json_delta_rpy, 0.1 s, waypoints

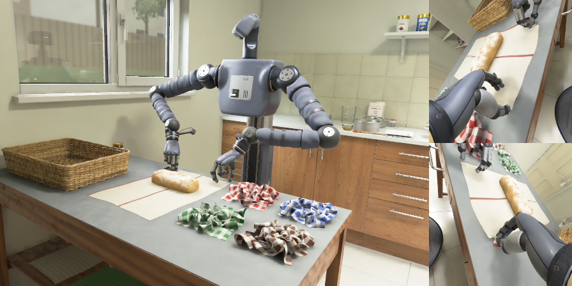R 350 -203 15, 2 2 -100, 74 67 3, 0, tips 15 46 121, 17 57 125, 3 54 123, -10 43 56, -22 41 51. L 353 73 24, 1 0 -100, -74 67 -1, 45, tips 15 -17 125, 24 -77 126, 7 -77 125, -10 -40 66, -21 -39 60. Base. Camera 1492 786 463, -81 -55 -21, -56 82 4

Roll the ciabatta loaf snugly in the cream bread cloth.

{"right": {"position": {"x": 0.2, "y": -0.3, "z": -0.7}, "rotation": {"roll": -0.4, "pitch": 0.2, "yaw": -0.2}, "thumb": {"thumb_x": 5.6, "thumb_y": 28.2, "thumb_z": -17.0}, "index": {"index_x": 2.1, "index_y": -19.1, "index_z": -8.2}, "middle": {"middle_x": 1.6, "middle_y": -13.9, "middle_z": -7.7}, "ring": {"ring_x": -0.1, "ring_y": -0.3, "ring_z": 0.1}, "little": {"little_x": 0.4, "little_y": 0.3, "little_z": 0.5}}, "left": {"position": {"x": -2.9, "y": 2.8, "z": -2.0}, "rotation": {"roll": 0.4, "pitch": 0.3, "yaw": 0.0}, "thumb": {"thumb_x": 0.1, "thumb_y": 0.3, "thumb_z": 0.0}, "index": {"index_x": 0.0, "index_y": -0.1, "index_z": 0.0}, "middle": {"middle_x": -0.1, "middle_y": -0.4, "middle_z": 0.6}, "ring": {"ring_x": 0.0, "ring_y": -0.1, "ring_z": 0.0}, "little": {"little_x": 0.3, "little_y": 0.1, "little_z": 0.0}}}
